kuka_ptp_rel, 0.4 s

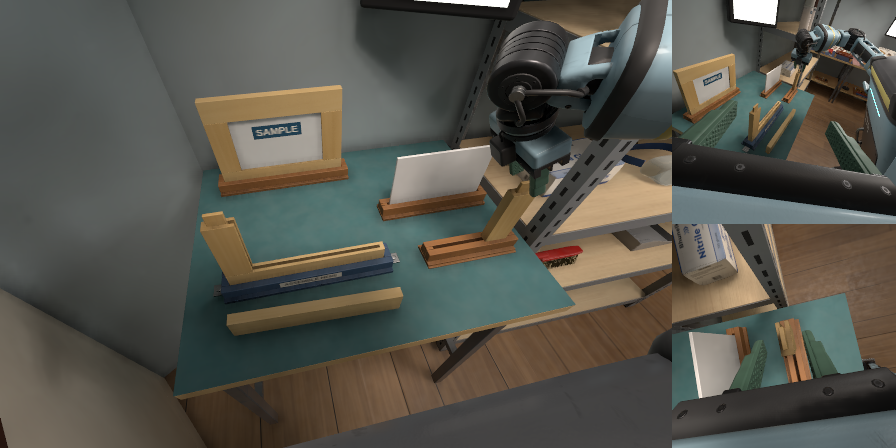R joints 140 55 -115 107 -98 104 137, 489 -406 194, 0 -49 -87, -100 0 0, 45. L joints 8 71 54 127 -38 67 -36, 347 303 393, 33 -91 -25, -94 -34 -1, 110. Torso joints 408. Base. Head -12 49. Camera 189 -16 510, 64 -13 -76, -21 -98 0

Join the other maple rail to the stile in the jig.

R: PTP_REL {A1 -3.67, A2 0.96, A3 -1.13, A4 0.16, A5 -3.24, A6 -3.24, A7 0.79}
L: PTP_REL {A1 0.00, A2 -0.05, A3 0.03, A4 -0.02, A5 0.01, A6 0.06, A7 -0.02}
